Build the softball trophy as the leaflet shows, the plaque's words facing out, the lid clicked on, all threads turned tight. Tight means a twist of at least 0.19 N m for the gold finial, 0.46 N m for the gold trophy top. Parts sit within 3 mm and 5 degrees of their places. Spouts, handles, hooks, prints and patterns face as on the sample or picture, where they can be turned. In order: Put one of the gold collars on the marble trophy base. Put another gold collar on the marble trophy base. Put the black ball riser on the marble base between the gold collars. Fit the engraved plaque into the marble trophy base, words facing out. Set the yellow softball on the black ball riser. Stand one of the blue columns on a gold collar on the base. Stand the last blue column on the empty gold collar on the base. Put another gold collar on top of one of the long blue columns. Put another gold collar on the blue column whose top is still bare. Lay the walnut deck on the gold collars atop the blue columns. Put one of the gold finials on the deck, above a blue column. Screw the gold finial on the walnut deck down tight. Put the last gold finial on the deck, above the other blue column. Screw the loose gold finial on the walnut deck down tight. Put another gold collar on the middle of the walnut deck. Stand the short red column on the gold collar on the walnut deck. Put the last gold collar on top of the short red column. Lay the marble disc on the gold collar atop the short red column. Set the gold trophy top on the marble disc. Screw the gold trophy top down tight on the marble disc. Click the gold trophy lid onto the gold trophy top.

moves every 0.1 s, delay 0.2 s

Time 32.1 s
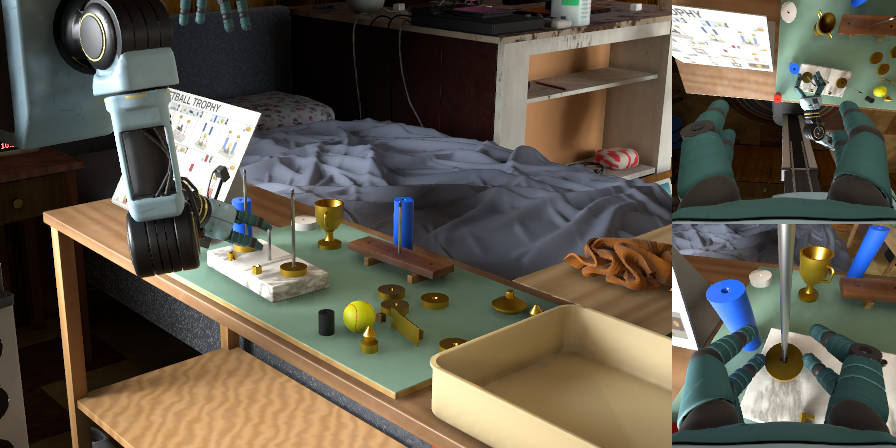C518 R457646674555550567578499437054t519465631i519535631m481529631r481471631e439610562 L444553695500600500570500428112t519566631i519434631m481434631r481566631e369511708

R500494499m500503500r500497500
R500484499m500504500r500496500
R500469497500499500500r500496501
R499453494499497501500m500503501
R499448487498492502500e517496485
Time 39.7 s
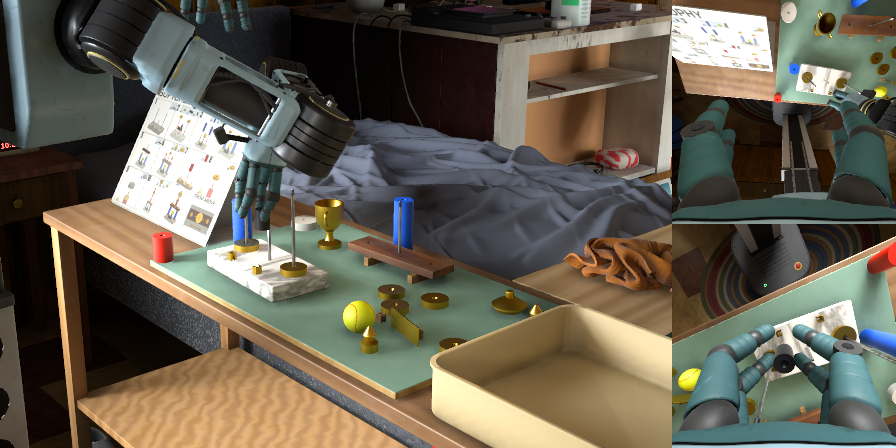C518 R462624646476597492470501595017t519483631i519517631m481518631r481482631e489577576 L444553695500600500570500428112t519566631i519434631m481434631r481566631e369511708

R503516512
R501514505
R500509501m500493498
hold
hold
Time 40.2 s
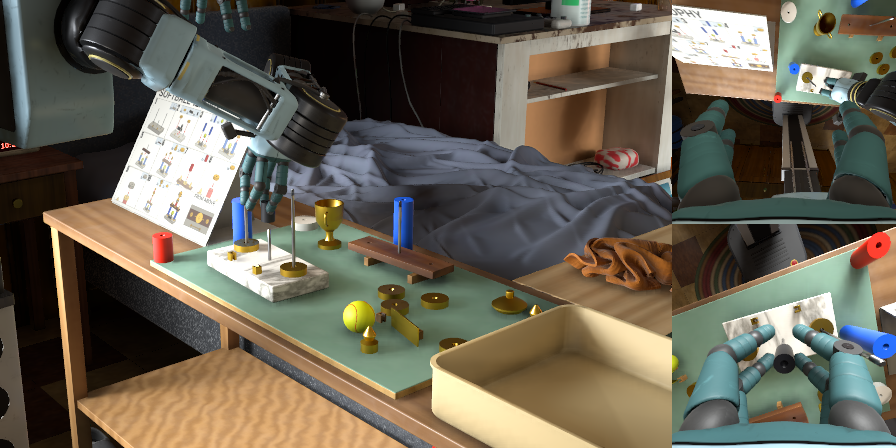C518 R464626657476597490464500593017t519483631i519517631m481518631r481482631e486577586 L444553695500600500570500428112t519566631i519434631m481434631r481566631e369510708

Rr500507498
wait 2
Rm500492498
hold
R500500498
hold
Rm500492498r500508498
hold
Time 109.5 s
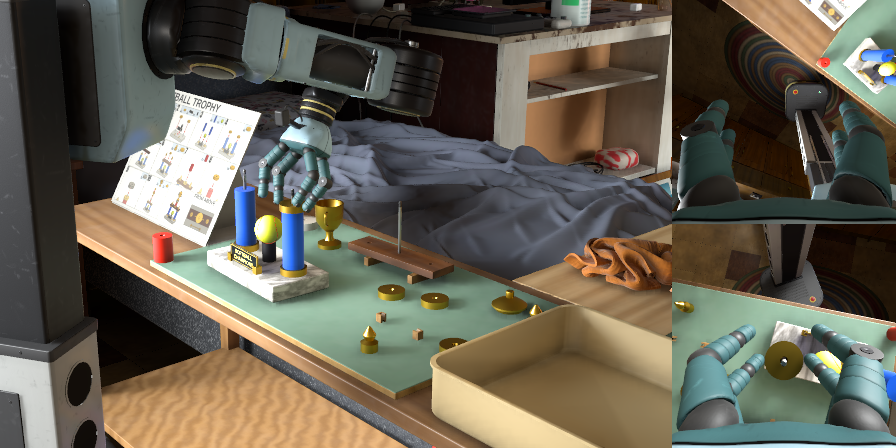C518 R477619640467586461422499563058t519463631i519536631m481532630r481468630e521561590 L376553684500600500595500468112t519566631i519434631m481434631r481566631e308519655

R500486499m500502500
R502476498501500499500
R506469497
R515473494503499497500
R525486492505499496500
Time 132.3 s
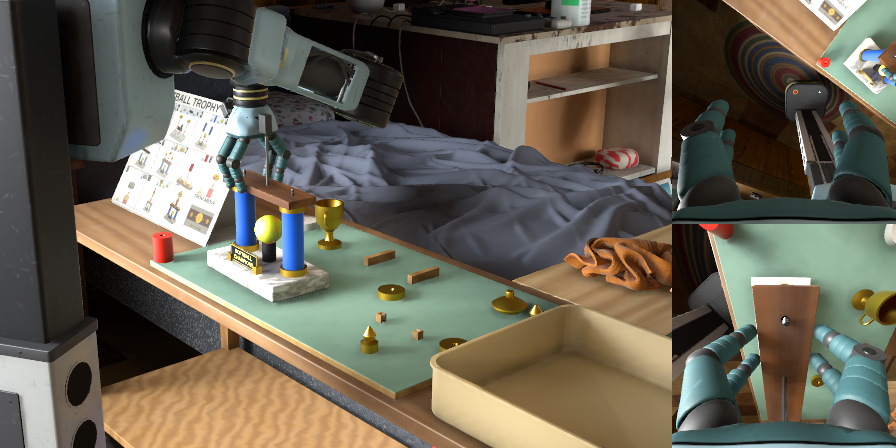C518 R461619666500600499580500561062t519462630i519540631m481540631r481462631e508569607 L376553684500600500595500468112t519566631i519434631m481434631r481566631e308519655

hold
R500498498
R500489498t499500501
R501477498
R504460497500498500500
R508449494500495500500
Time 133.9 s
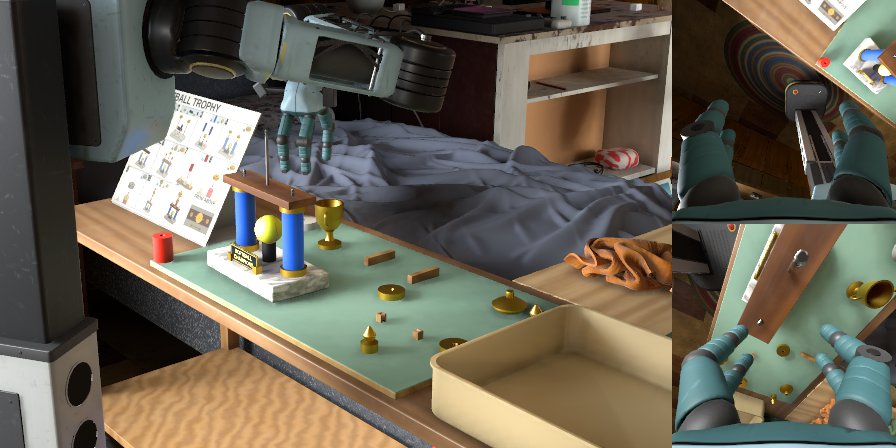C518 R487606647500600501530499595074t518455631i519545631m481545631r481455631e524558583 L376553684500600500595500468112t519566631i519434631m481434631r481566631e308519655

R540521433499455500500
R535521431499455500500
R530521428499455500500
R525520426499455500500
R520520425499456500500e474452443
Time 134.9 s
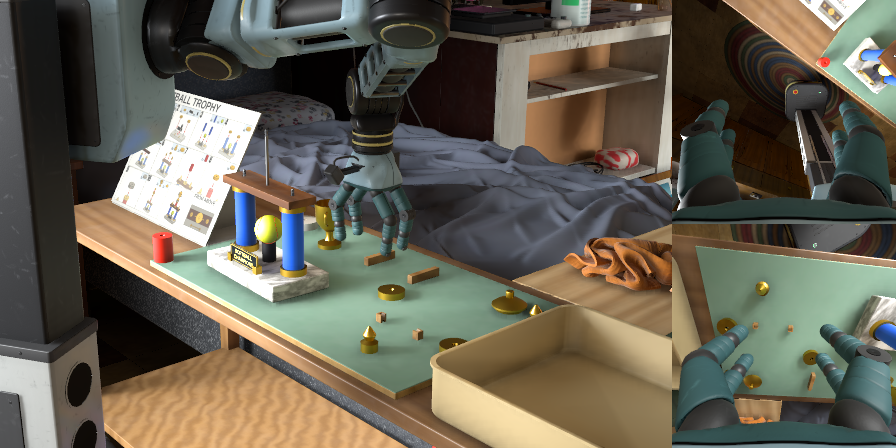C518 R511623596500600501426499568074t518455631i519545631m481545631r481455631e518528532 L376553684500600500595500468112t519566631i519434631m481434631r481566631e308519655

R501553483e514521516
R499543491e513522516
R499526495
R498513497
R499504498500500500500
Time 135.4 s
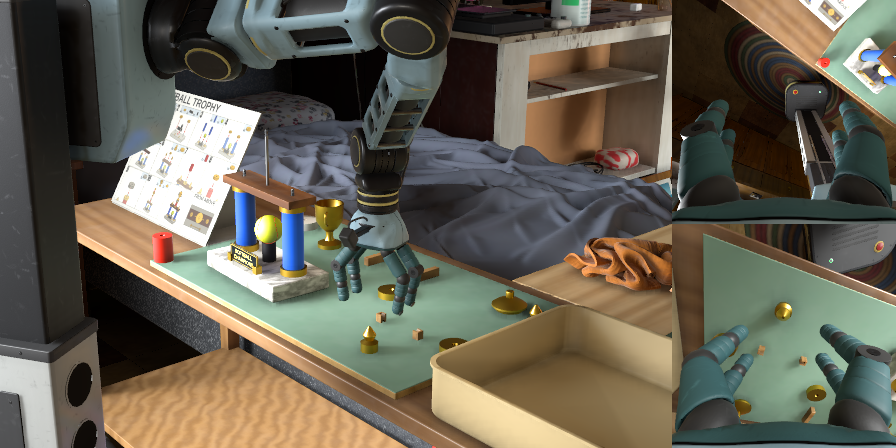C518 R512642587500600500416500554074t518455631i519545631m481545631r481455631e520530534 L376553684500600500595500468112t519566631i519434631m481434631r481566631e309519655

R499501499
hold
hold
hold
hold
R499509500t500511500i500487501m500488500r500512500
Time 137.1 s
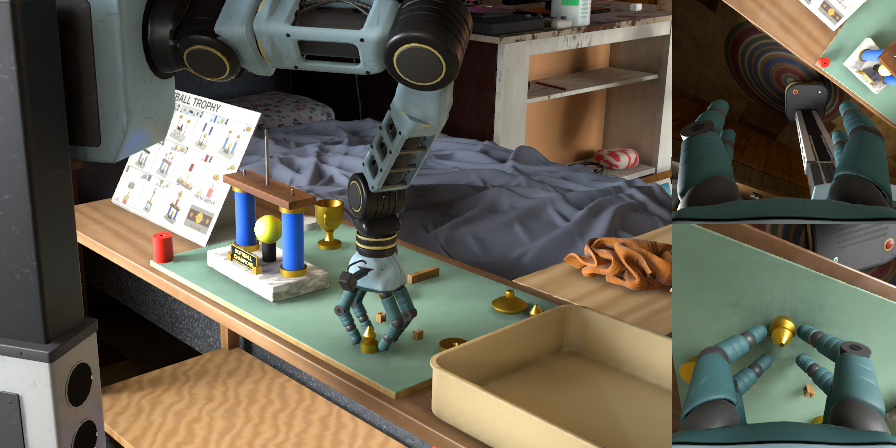C518 R512657586500600500416500554034t518474631i519524630m481524630r481477630e524541541 L376553684500600500595500468112t519566631i519434631m481434631r481566631e308519655

Rt500506500i500495500m500494500r500506500
Ri500494500m500490500r500510500
Rt500506500i500495500r500506500
Rt500506500i500495500m500495500r500504500
Ri500495500m500497500r500503500
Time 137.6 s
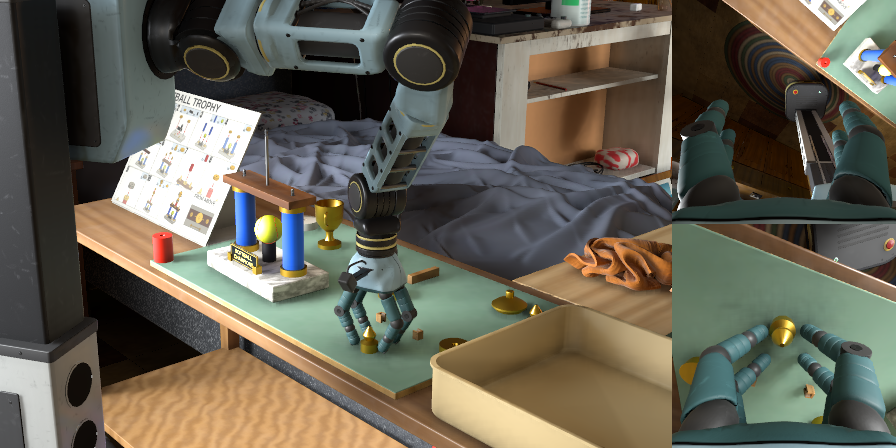C518 R512657586500600500416500554031t518477631i519524631m481522631r481478631e524541541 L376553684500600500595500468112t519566631i519434631m481434631r481566631e309519655

Rt500505499i500494499m500494499r500506499
Rt500512495i500481493m500481493r500519493
Rt500519491i500471486m500472486r500528486
R499498499t500515494i500477490m500481491r500519491
R499490499t500510497i500482493m500494498r500506498
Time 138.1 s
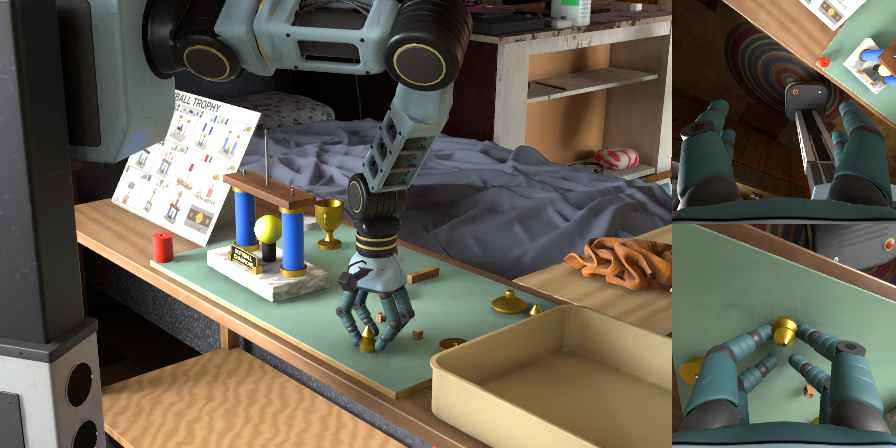C518 R512657586500600500416500554020t518483630i519519631m481509628r481490628e524541541 L376553684500600500595500468112t519566631i519434631m481434631r481566631e309519655

R499478500500499500500t500507498i500486495m500499500r500502500
R498462503500498500500t500505498i500489496m500501500r500499500
R494449508500496500500t500504498i500492497m500503501r500497501
R487445520500491500500t500503499i500495498m500505502r500495502
R480446532500486500500
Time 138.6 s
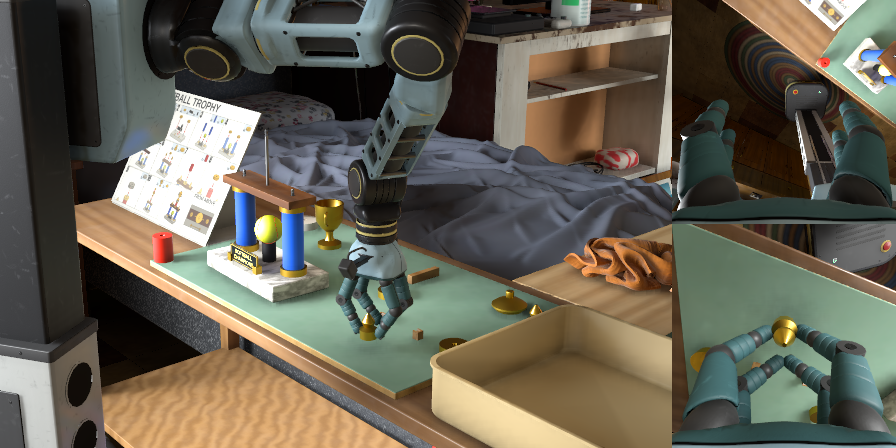C518 R512650587500600500415500553020t518482630i519519631m481507627r481493627e523538539 L376553684500600500595500468112t519566631i519434631m481434631r481566631e309519655

R474451543500481500500t500507498i500490496m500498499r500502499
R470455550500477500500t500509497i500486495m500494497r500506497
R468458554500475500500m500493497r500507497
R467458556500474500500t501510497i500485495m500495498
R466459557500474501500i500486495
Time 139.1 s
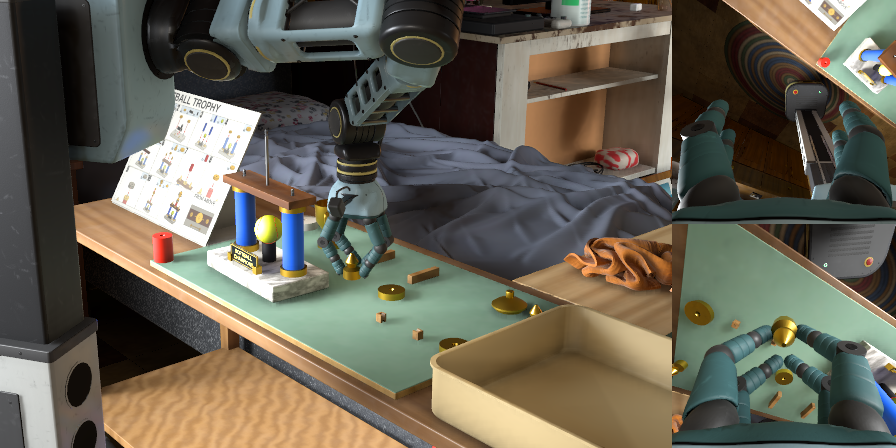C518 R504631600500600500406500535020t518482630i519519630m481507627r481492627e522534538 L376553684500600500595500468112t519566631i519434631m481434631r481566631e309519655

R466459557500475501500t500509497m500497499r500503499
R466459557500475501500t500508498i500487496m500498500r500502500
R466458557501475500500t500507498i500489496m500499500r500500501e505533565
R466458557501474500500t500506499i500490498m500501501r500499501e500527571
R467460555501475500500t500504499i500492498m500503501r500497501
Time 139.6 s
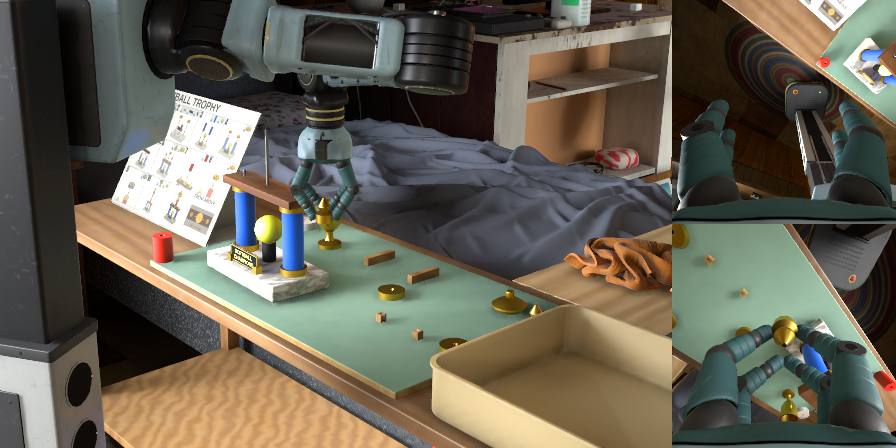C518 R492616622500600499400500502020t519482630i519519630m481506627r481493627e528547553 L376553684500600500595500468112t519566631i519434631m481434631r481566631e309519655

R469465551500477500500t500503499i500494498m500505501r500496501
R472474544500479500500t500502500i500495499m500505502r500495502
R478492534500484500500i500497499m500505502r500495502
R484509524501488500500
R491521514t500502499
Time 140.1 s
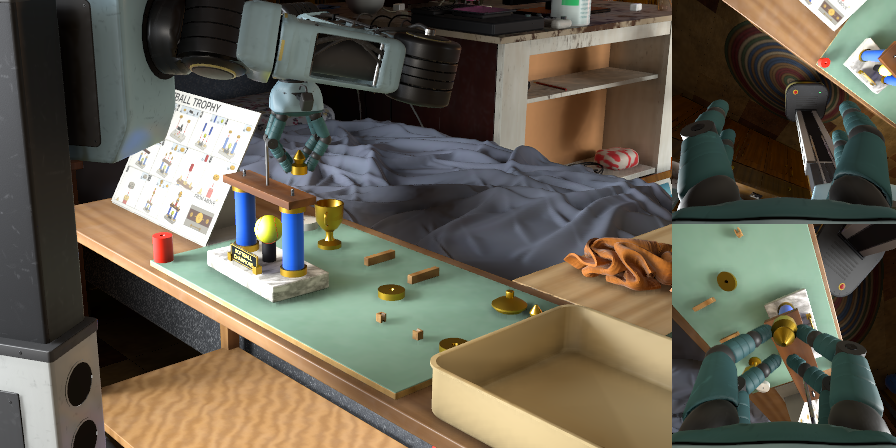C518 R480603642500600499404499472022t519481631i519519631m481511629r481488629e526556579 L376553684500600500595500468112t519566631i519434631m481434631r481566631e308519655

R496524506i500498499m500502500r500498500
R498518502m500502500r500498500
hold
Rt500504499i500493498m500497499r500503499
Rt500507498i500488496m500492497r500508497
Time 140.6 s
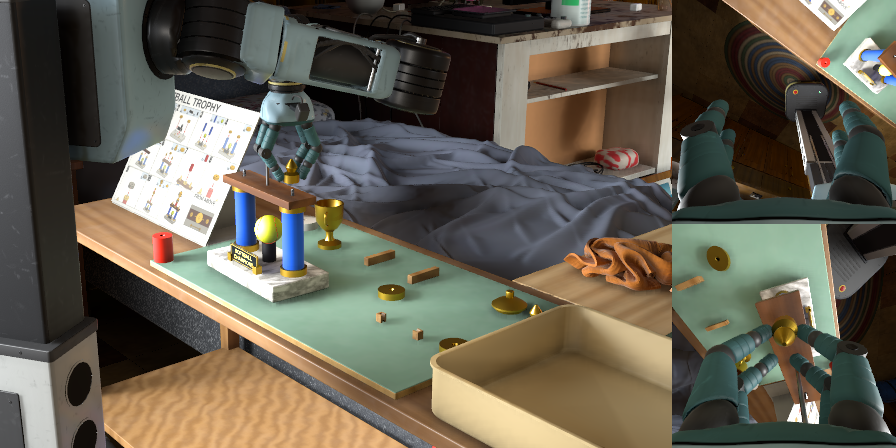C518 R477609647500600500407500464023t519481631i519520631m481514630r481485630e523560586 L376553684500600500595500468112t519566631i519434631m481434631r481566631e308519655

Rt500510496i501484494m500488495r500512495
Rt500509497i501486495m500491496r500509496
R500500499t500507498i501489497m500498500r500502500
R501502499498500498500t500505499i501491498m500502502r500498502
R501505499497500497500t500504499i501493498m500503502r500497502
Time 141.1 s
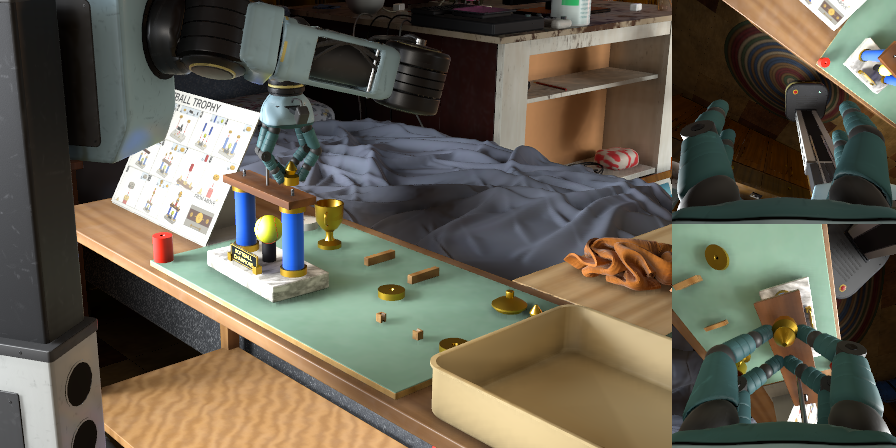C518 R477610647500600500407500464020t519483630i519519630m481506627r481493627e523560586 L376553684500600500595500468112t519566631i519434631m481434631r481566631e308519655

R501507499497500497500t500503500i501494499m500504502r500496502
R500509499t500502500i501495499m500505502r500495502
R500510499i501496499
R500510499t500502499i501497499m500504501r500496501
R500507499i501498499
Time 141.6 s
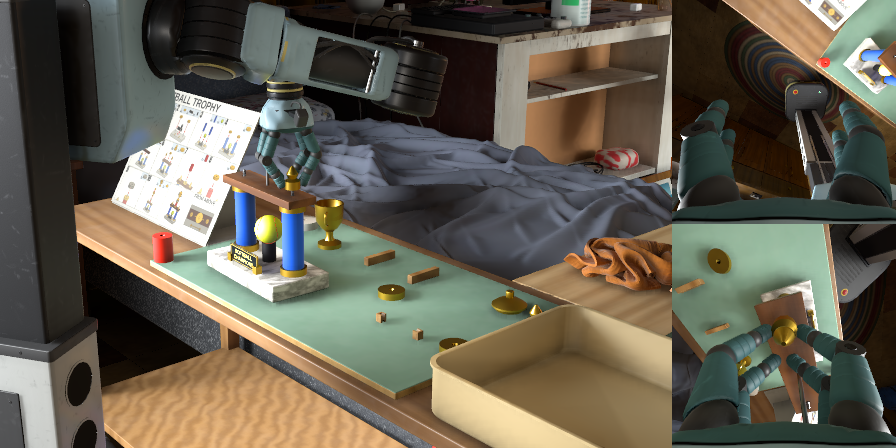C518 R478612647502600497407501464022t519481631i519519631m481511630r481488630e523561587 L376553684500600500595500468112t519566631i519434631m481434631r481566631e308519655

Ri501498499
Ri501497499m500502500r500498500
Rt500501500
Rt500503499i501495499m500499499r500501499
Rt500505499i501492498m500495498r500505498
Rt500504499i501493499
Rt500501500i500498500m500499500r500501500
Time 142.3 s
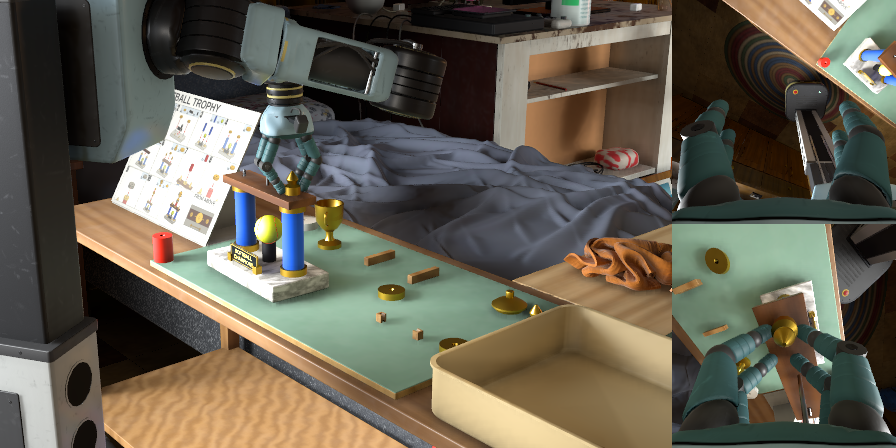C518 R478614647503600497407501464022t519482631i519519631m481514630r481485630e522562587 L376553684500600500595500468112t519566631i519434631m481434631r481566631e308519655

Rt500498500i500502500m500504501r500496501
Rt500496500i500504500m500507502r500493502
Rt500494500i500506500m500509501r500491501
Rt500493500i500508500m500511501r500489501
Rt500495500i500504500m500509501
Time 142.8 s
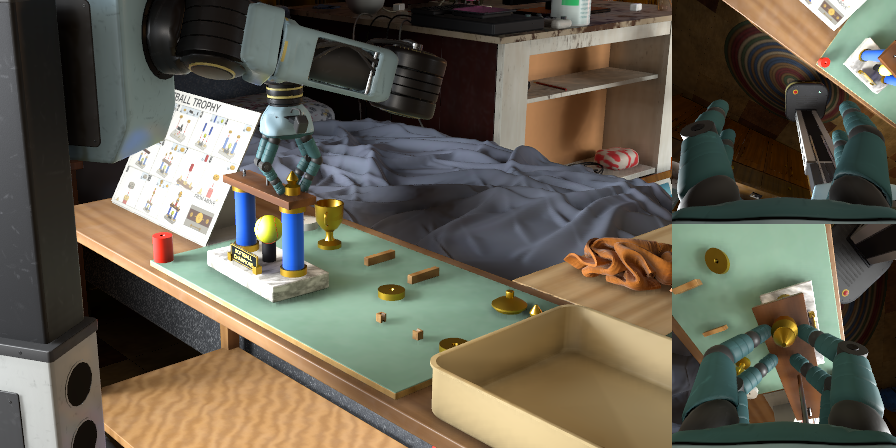C518 R478615647503600497407501464026t519479631i519522631m481515630r481484630e522562587 L376553684500600500595500468112t519566631i519434631m481434631r481566631e308519655

hold
R500500498m500504500r500497500
R502500494501500501500m500502500
R503499489502500501500
R504499486502500502500m500501500
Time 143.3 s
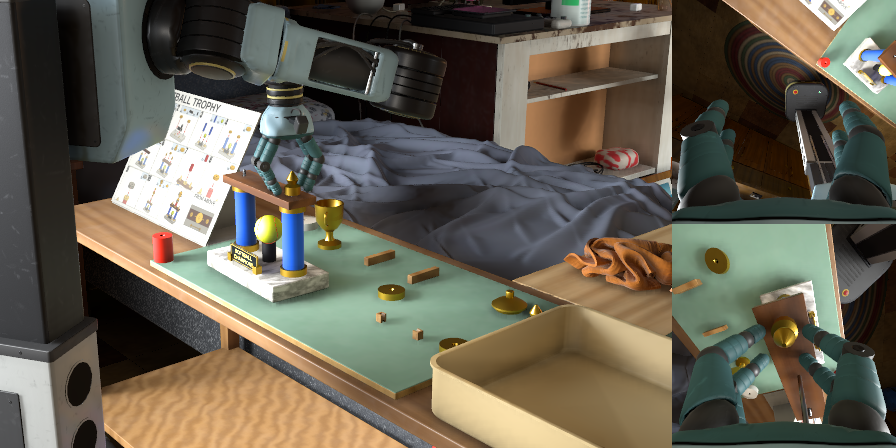C518 R478615647503600497407501464038t519473631i519527631m481526631r481474631e522562587 L376553684500600500595500468112t519566631i519434631m481434631r481566631e308519655

R504499485502497502500
R503499489502481502500
R502500493501462501500
R501500497500447501500
R500500499500439500500
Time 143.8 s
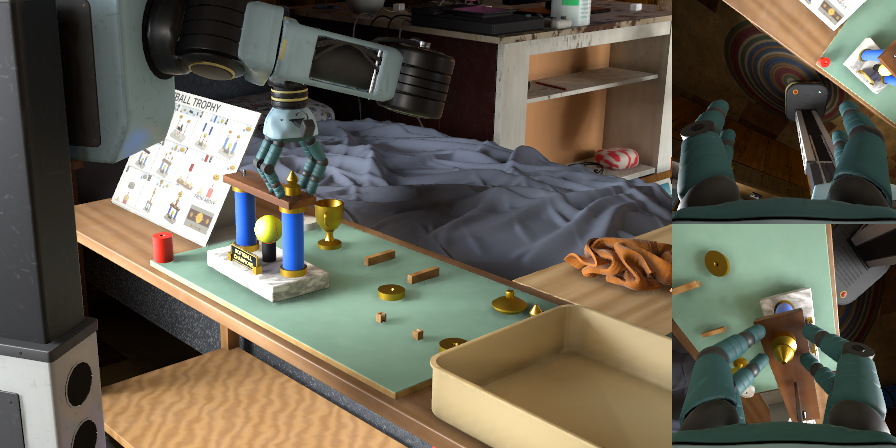C518 R479614643500600500410500456038t519473631i519527631m481526631r481474631e524560582 L376553684500600500595500468112t519566631i519434631m481434631r481566631e308519655

R500499499500436500500
R500499499500435500500e501494502
R500499499500435500500
R500500499500434500500
R500499499500434500500
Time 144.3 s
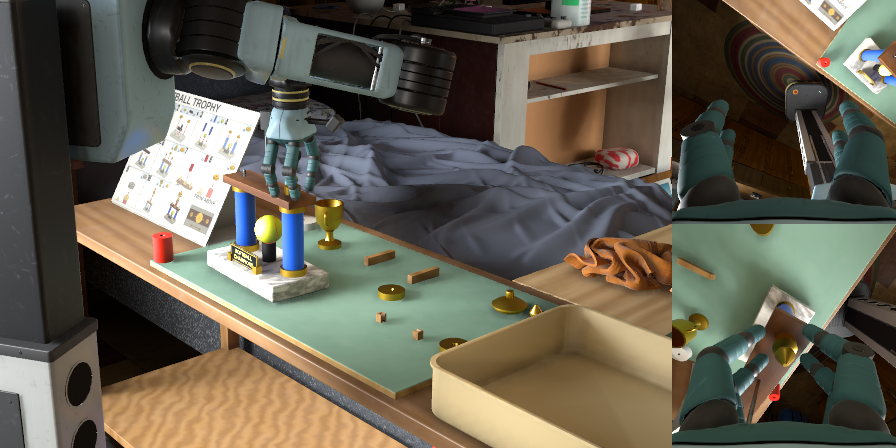C518 R479615642500600500468500405038t519473631i519527631m481527631r481474631e525559581 L376553684500600500595500468112t519566631i519434631m481434631r481566631e308519655

R499500499500437500500
R499499499500454500500
R499499499500472500500
hold
hold
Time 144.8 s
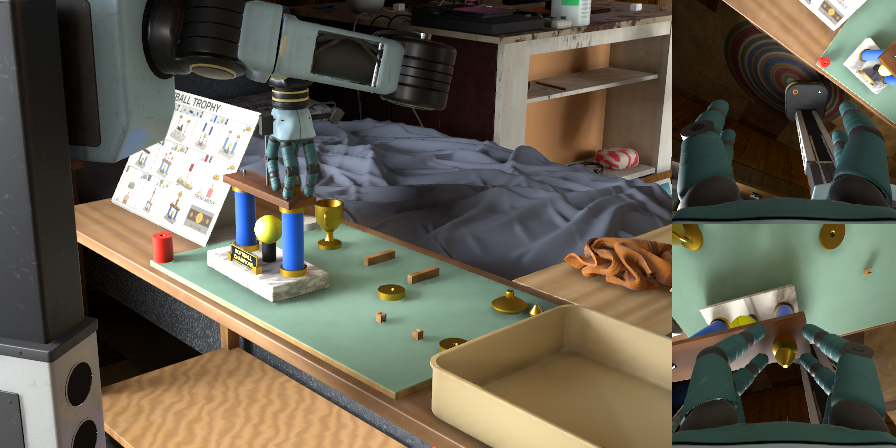C518 R479615642500600500543499410038t519473631i519527631m481527631r481474631e525558581 L376553684500600500595500468112t519566631i519434631m481434631r481566631e308519655

R500500499
hold
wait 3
Rt500505500i500495500m500495500r500505500
hold
Rt500505500i500495500m500495500
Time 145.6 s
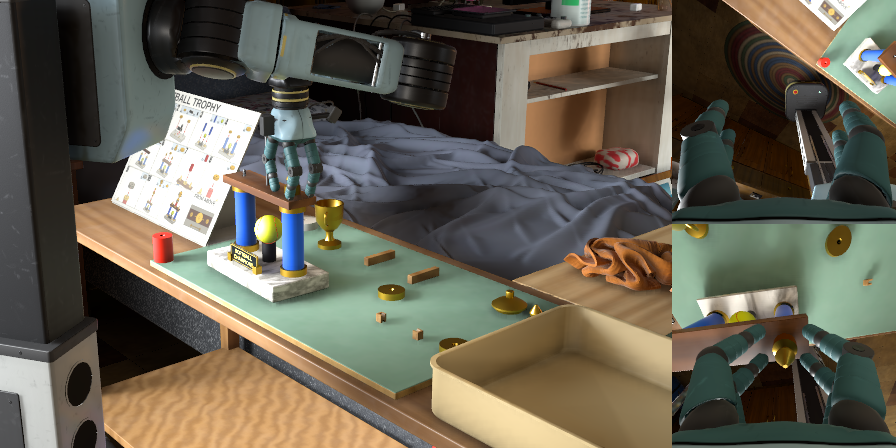C518 R479615642500600499549499413037t519473631i519527631m481527631r481474631e525558581 L376553684500600500595500468112t519566631i519434631m481434631r481566631e308519655

Rt500505500i500495500m500495500r500504500
Rt500505500i500495500m500495500r500504500
Rt500505500i500495500m500495500r500504500
Rt500505500i500495500m500495500r500504500
Rt500505500i500495500m500495500r500504500
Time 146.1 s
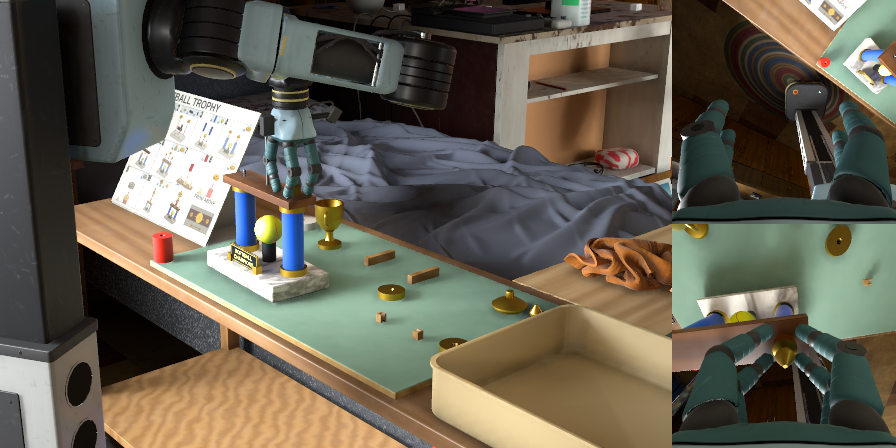C518 R479615642500600499549499413021t519482631i519519631m481519631r481480631e525558581 L376553684500600500595500468112t519566631i519434631m481434631r481566631e308519655

Rt500505500i500495500m500495500r500504500
Rt500505500i500495500m500495500r500504500
Rt500505500i500495500m500495500r500504500
Rt500505500i500495500m500495500r500504500
Rt500505500i500495500m500495500r500504500
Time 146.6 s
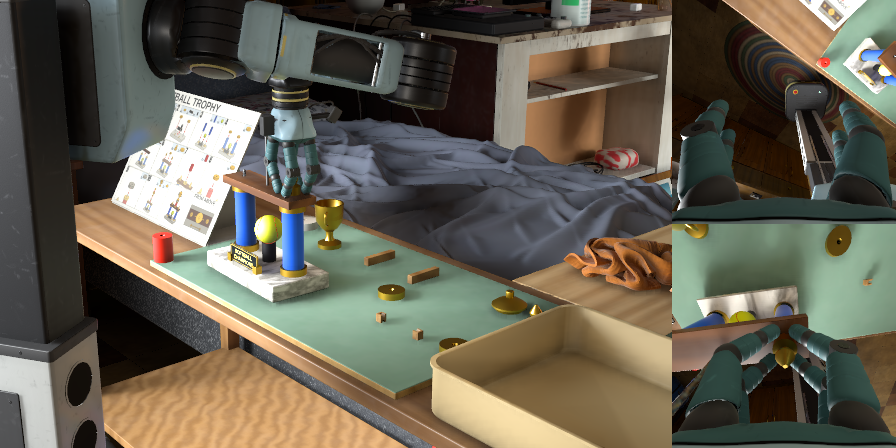C518 R479615642500600500549499413007t519489631i519512631m481512631r481486631e525558581 L376553684500600500595500468112t519566631i519434631m481434631r481566631e308519655

Rt500505500i500495500m500495500r500499500
R500499499501512500500t500501500i500499500m500499500r500501500
R499499499501533500500t500512493i500482490m500482490r500518491
R499500499500553500500t500523484i500466475m500466475r500534477
R499500499500566500500t500529477i500459462m500459462r500540466
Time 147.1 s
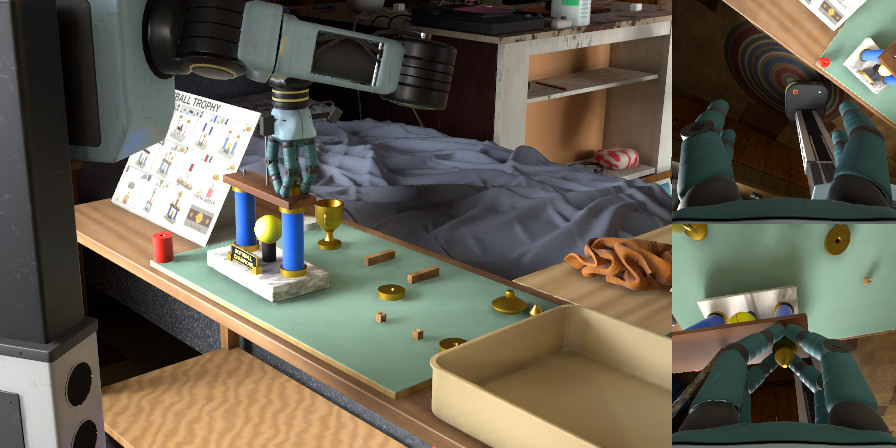C518 R479615642500600500545500411000t519494632i519508632m481508632r481489631e525558581 L376553684500600500595500468112t519566631i519434631m481434631r481566631e308519655

R499499500500571500500t500529478i500459463m500460463r500537468e499502502
R499498499500573500500t499527480m500461464r500534470
R499498499500574500500t499526481
R499498499500575500500
R499498499500575500500
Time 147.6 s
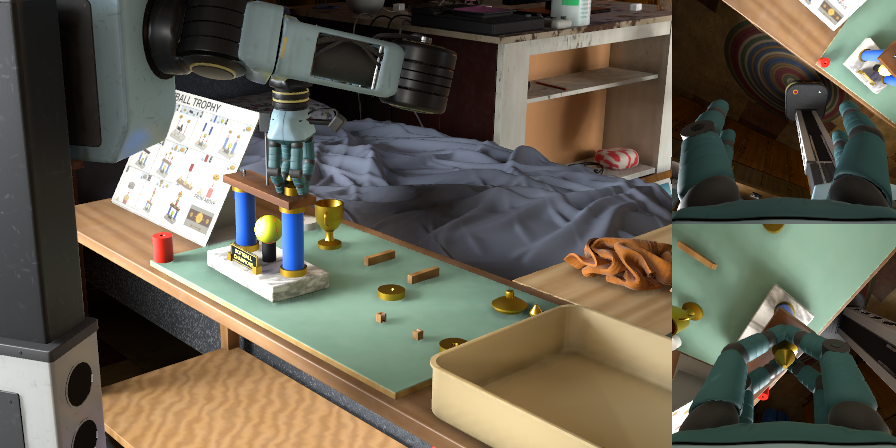C518 R479615642500600500463500407000t519498628i519505630m481505630r481497627e525559581 L376553684500600500595500468112t519566631i519434631m481434631r481566631e308519655

R499498499500575500500
R499498499500575500500r500533472
R499498499500575500500
R499498499500575500500e499502501
R498498499500574500500
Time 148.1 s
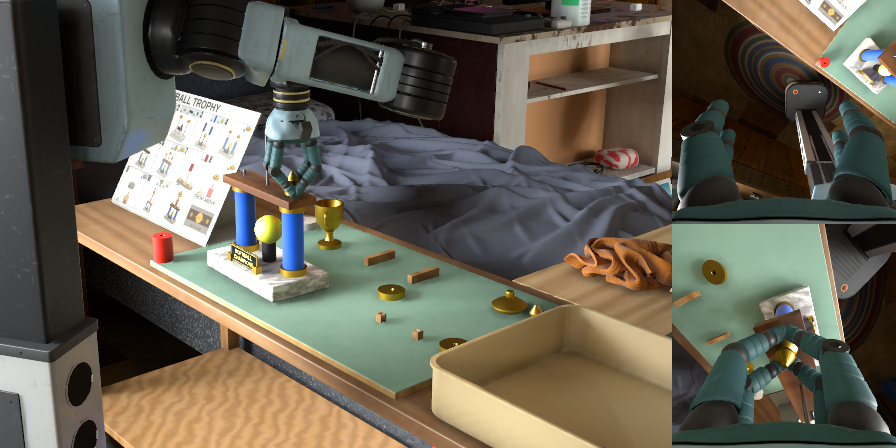C518 R480615642500600500402500479000t519498629i519505630m481505630r481499626e525560580 L376553684500600500595500468112t519566631i519434631m481434631r481566631e308519655

R498498500500574500500m500459462
R498499500500574500500
R498499500500575500500
R498498500500575500500
R499498500500575500500
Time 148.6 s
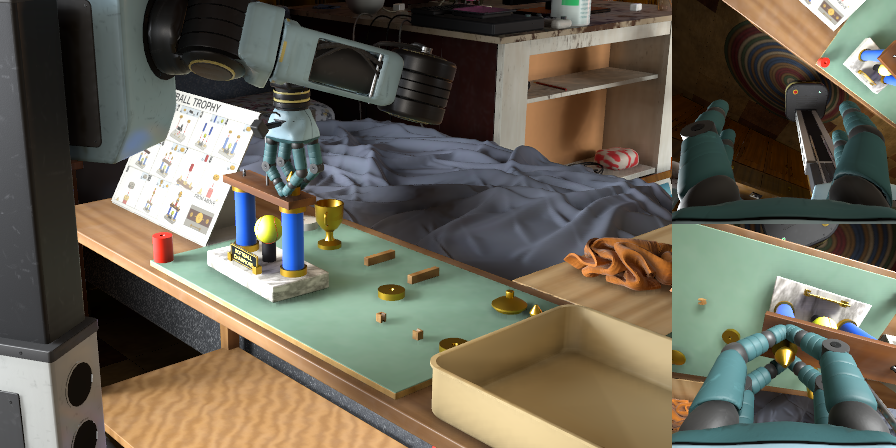C518 R480615642499600500427500569000t519497629i519506631m481506631r481499626e524562580 L376553684500600500595500468112t519566631i519434631m481434631r481566631e308519655

R499498501500575500500
R499499500500575500500e498504501
R499499500500575500500
R499499500500575500500
R499498501500574499500
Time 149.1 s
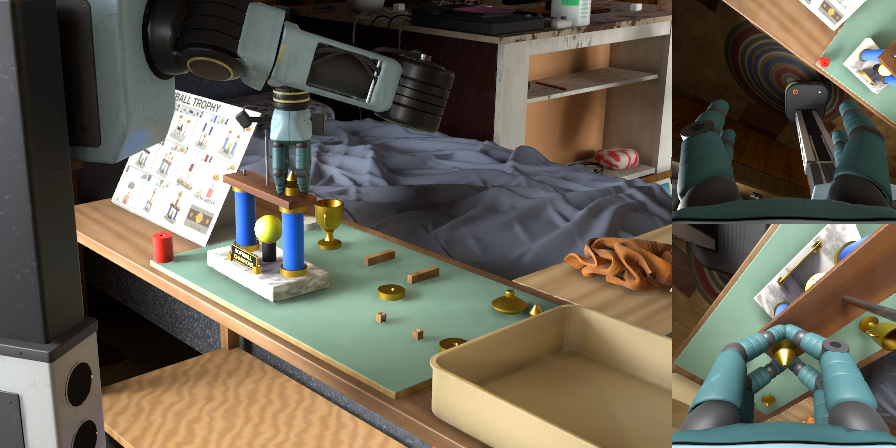C518 R479615642500600500516500599000t519497629i519506631m481506631r481499626e524564580 L376553684500600500595500468112t519566631i519434631m481434631r481566631e308519655

R499498501500574499500
R499498500500575499500
R499498500500575500500e498505500
R499498500500575500500
R499498500501575500500
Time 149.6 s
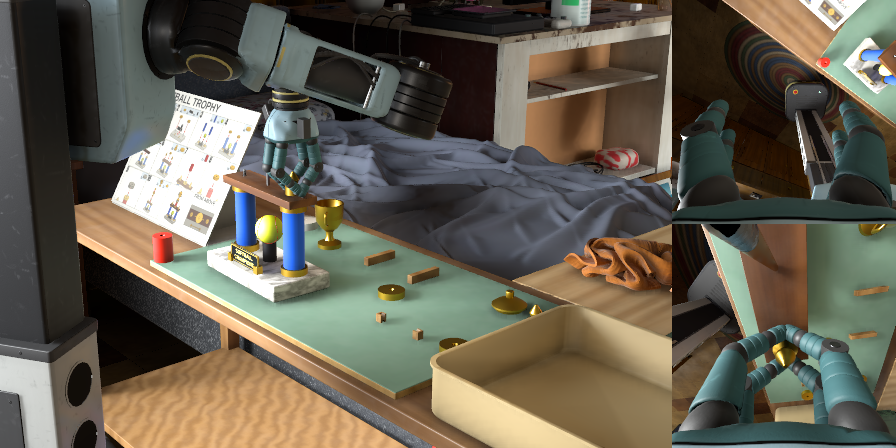C518 R479615642500600500591500542000t519498628i519505630m481506631r481499626e523566580 L376553684500600500595500468112t519566631i519434631m481434631r481566631e308519655

R499498499500575500500
R499498499500563500500i500459462
R500498499500542500500
hold
hold
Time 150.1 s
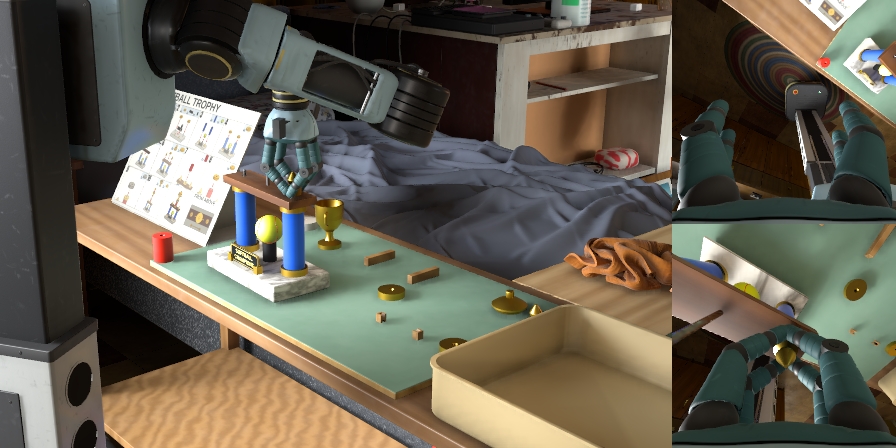C518 R479615642500600500588500453000t519499628i519505631m481506631r481499626e522569579 L376553684500600500595500468112t519566631i519434631m481434631r481566631e308519655

hold
hold
hold
Rt499522485i500461466m500461466r500529476
Rt499508495i500477484m500478484r500514492
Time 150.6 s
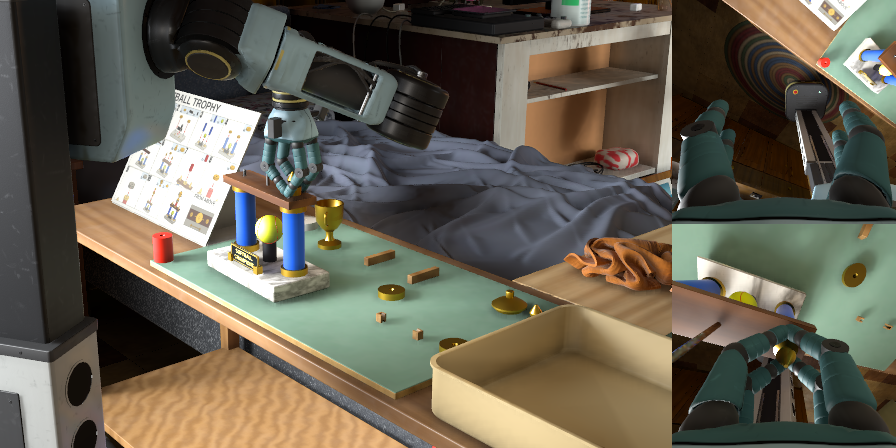C518 R479615643500600500582500442000t519499628i519506631m481506631r481499626e522569579 L376553684500600500595500468112t519566631i519434631m481434631r481566631e308519655

Rt500490502i500501497m500502497r500492503
Rt500484503i500511499m500512500r500483505
R499498499t500484503
Rt499489502i500514502m500513502r500486503
Rt499496501i500506501m500506501r500494501
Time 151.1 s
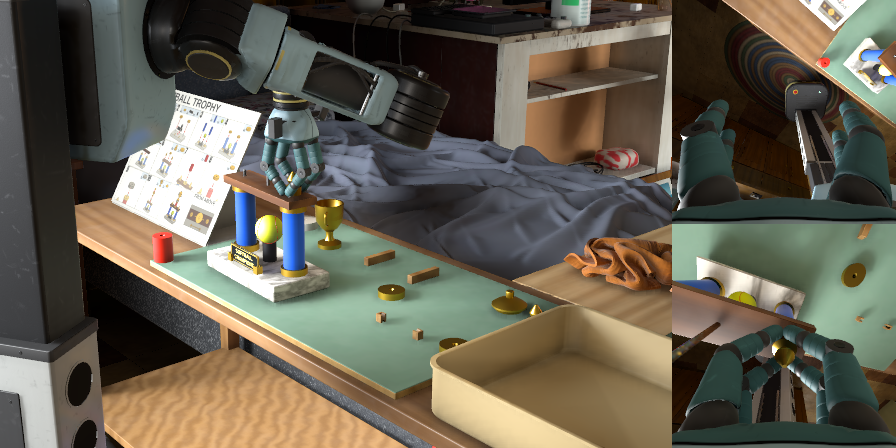C518 R480615642500600500582500442006t519488630i519510630m481510630r481490629e522569579 L376553684500600500595500468112t519566631i519434631m481434631r481566631e308519655

Ri500502501m500502501r500498501
R500500499500489500500t500501500i500499500
R500500499500468500500i500499500m500499500r500501500
R500499498500448500500
R500499499500435500500e503491503
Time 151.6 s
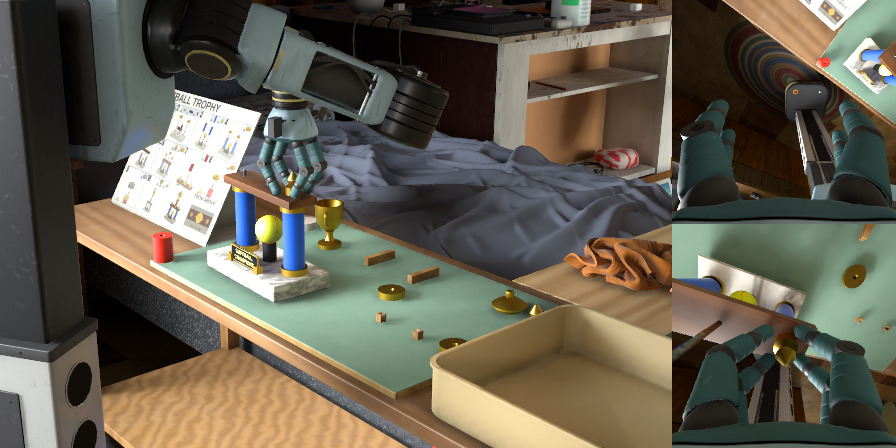C518 R479615642500600500584500446021t518482631i519518631m481518631r481482631e522569579 L376553684500600500595500468112t519566631i519434631m481434631r481566631e308519655

R500499499500429500500
R500499499500427500500
R500500499500427500500
R499500499500426500500
R499500499500426500500
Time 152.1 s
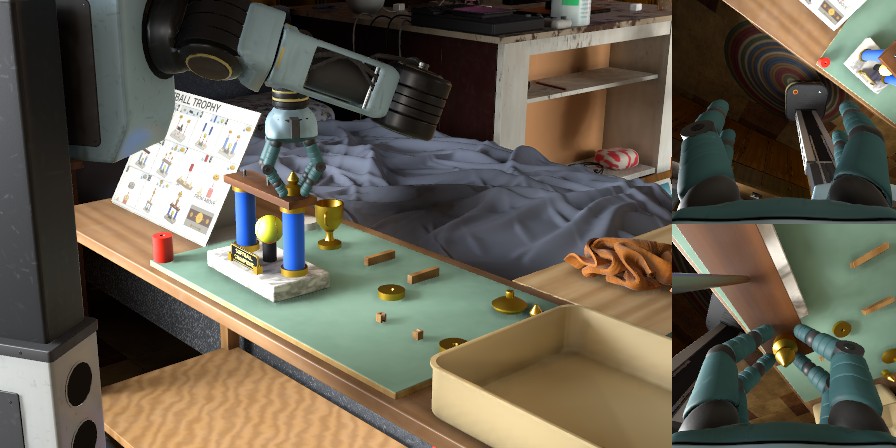C518 R479615642500600500596500527020t518482631i519518631m481518631r481482631e523567580 L376553684500600500595500468112t519566631i519434631m481434631r481566631e308519655

R500499499500426500500
R500499499500426500500
R500499499500426500500
R500500499500426500500e502492502
R500500499500426500500
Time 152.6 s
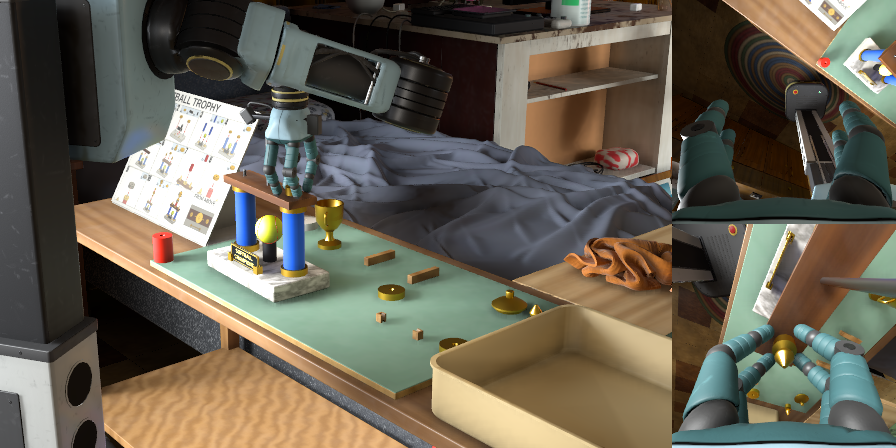C518 R479615642500600500533500594020t518482631i519518631m481518631r481482631e523565580 L376553684500600500595500468112t519566631i519434631m481434631r481566631e308519655

R500499499500426500500
R500499499500426500500
R499499499500426500500
R499500499500426500500
R500500499499426500500
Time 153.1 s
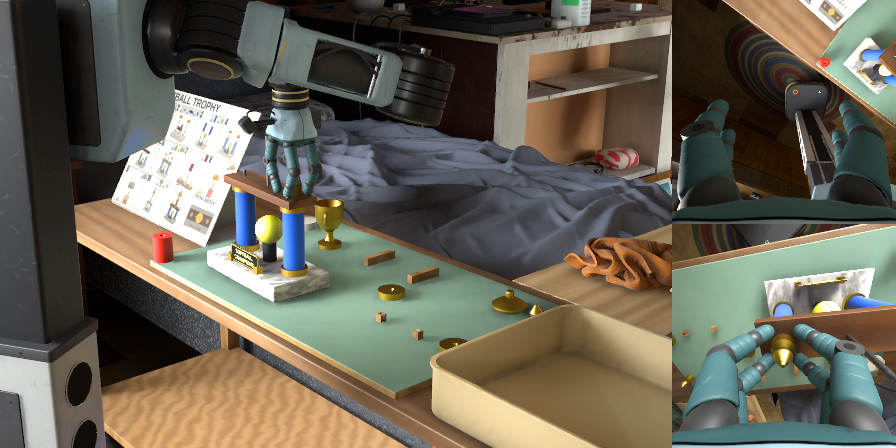C518 R479615642500600500441500581020t518482631i519518631m481518631r481482631e524562580 L376553684500600500595500468112t519566631i519434631m481434631r481566631e308519655

R500500499499426500500
R500499499500426500500
R500499499500426500500
R500499499500426500500e501493503
R500499499500426500500
